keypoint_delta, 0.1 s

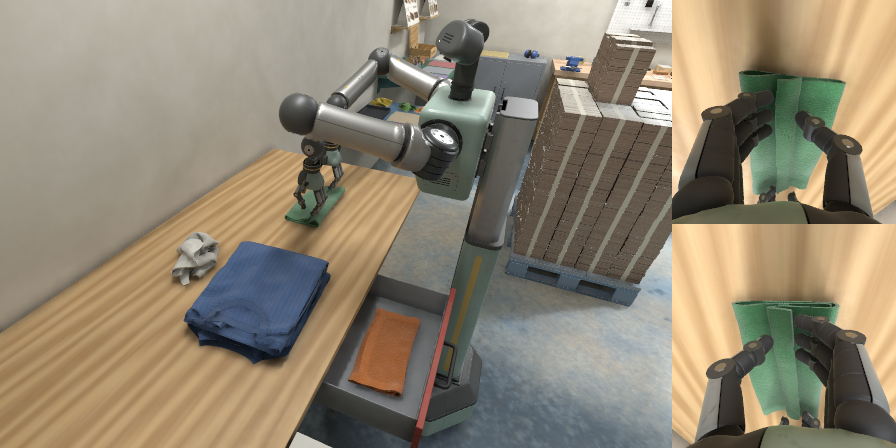R -11 718 1379, -5 100 3, 94 6 -34, 24, tips 0 -22 145, 23 20 147, 0 20 147, -23 20 147. L -71 718 1185, -5 100 2, -94 -6 35, 25, tips 0 22 145, 23 -21 147, 0 -21 147, -23 -21 147. Base. Camera 1635, 2 55 83, 100 -3 0

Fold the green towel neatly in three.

R505499498490498504498501501t500499500i500501500m500501500r500501500 L505499499489498503497501500t500501500i500499500m500499500r500499500 B500500500
